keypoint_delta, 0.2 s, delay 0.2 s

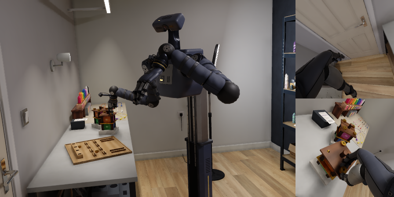R -321 448 2185, -1 100 2, -29 -2 96, 15, tips 10 32 123, 25 60 125, 7 63 125, -10 43 56, -22 42 51. L -14 189 1162, 0 100 0, 84 0 54, 96, tips 15 12 123, 21 -106 124, 4 -106 125, -13 -107 122, -28 -104 102. Base. Camera 625, -1 16 99, 100 6 0

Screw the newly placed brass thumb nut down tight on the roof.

R501501501502500494499500503t500498500i500502500m500502500r500500500l501499501 L500500500 B500500500
